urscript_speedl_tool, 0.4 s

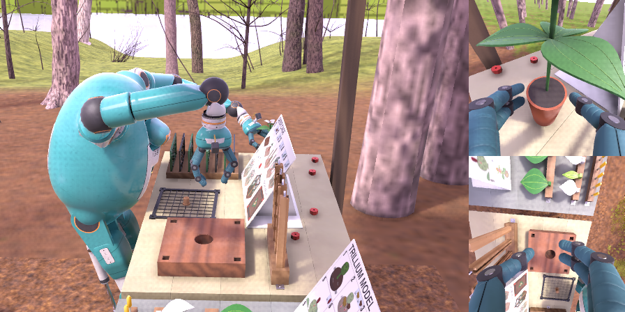R -42 628 1278, 0 100 0, -99 0 -13, 38, tips 0 -28 146, 12 26 147, -12 27 147. L 160 896 2139, 61 50 -62, -71 -1 -71, 70, tips 0 44 146, 12 -43 147, -12 -43 147. Base. Camera 974, 1 40 92, 100 -2 0

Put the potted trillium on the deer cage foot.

speedl(in_tool([0.000, 0.000, 0.000, 0.00, 0.00, 0.00]), a=5) # right
rq_move(178) # right
set_thumb([0.000, 0.000, 0.000]) # right
set_index([0.000, 0.000, 0.000]) # right
set_middle([0.000, 0.000, 0.000]) # right
speedl(in_tool([0.000, 0.000, 0.000, 0.00, 0.00, 0.00]), a=5) # left
rq_move(145) # left
set_thumb([0.000, -0.018, 0.000]) # left
set_index([0.000, 0.013, 0.000]) # left
set_middle([0.000, 0.013, 0.000]) # left
set_base([0.000, 0.000, 0.000])
